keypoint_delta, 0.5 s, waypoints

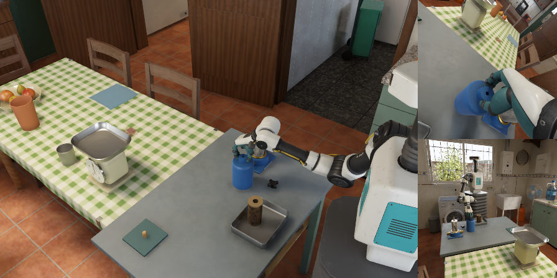R 109 1096 1219, 0 100 0, -82 0 58, 28, tips 15 25 124, 24 68 125, 7 67 125, -10 40 59, -21 39 53. Base. Camera 1258, -2 63 78, 100 3 0

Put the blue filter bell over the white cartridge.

R515370527487500509511499493t505540483i497477492m499481491r499501498l500502498 B500500500
